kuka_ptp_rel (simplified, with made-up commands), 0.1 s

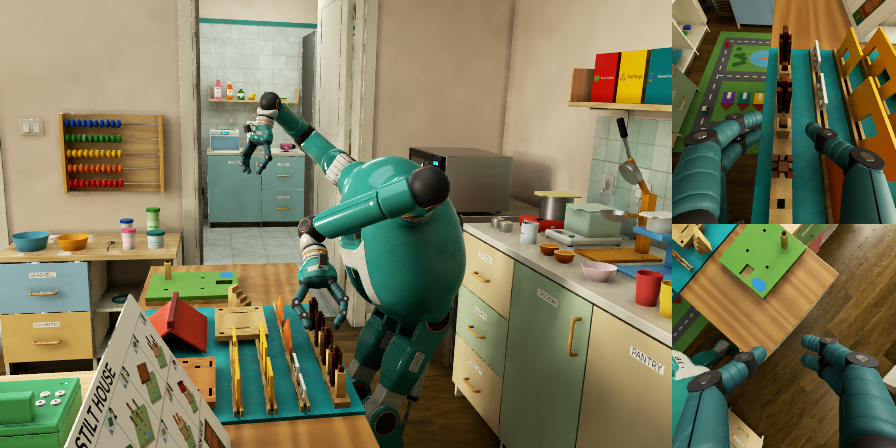R joints 137 111 -80 124 -59 90 -75, 362 -304 321, 31 21 -93, 53 -85 -2, 38, tips 0 -28 145, 12 27 147, -12 27 146. L joints 108 94 -106 123 -122 95 43, 427 499 90, 15 69 -70, 98 -22 -1, 47, tips 0 33 146, 12 -32 147, -12 -32 147. Torso joints 442. Base. Camera 897 1650 578, -39 -90 -21, -92 39 3

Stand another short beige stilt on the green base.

R: GRIP(37.9)
L: PTP_REL {A1 0.15, A2 0.37, A3 0.10, A4 -0.23, A5 0.02, A6 -0.11, A7 -0.63}
L: GRIP(43.6)
L: SET_thumb({thumb_x 0.0, thumb_y -4.7, thumb_z 0.0})
L: SET_index({index_x 0.0, index_y 4.2, index_z 0.0})
L: SET_middle({middle_x 0.0, middle_y 4.2, middle_z 0.0})
